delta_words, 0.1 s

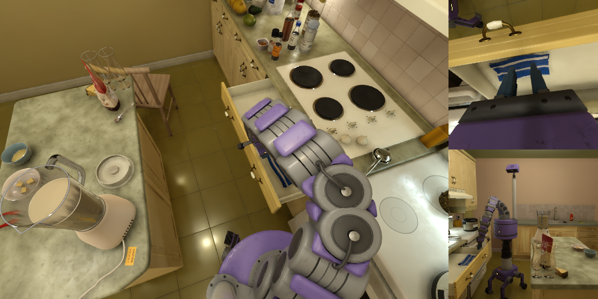R 190 885 476, 26 96 8, -32 1 95, 30. Base. Camera 1784, 0 87 49, 100 0 0

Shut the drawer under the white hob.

R left 40 away 12 tipaway 3 tipright 9 B500500500
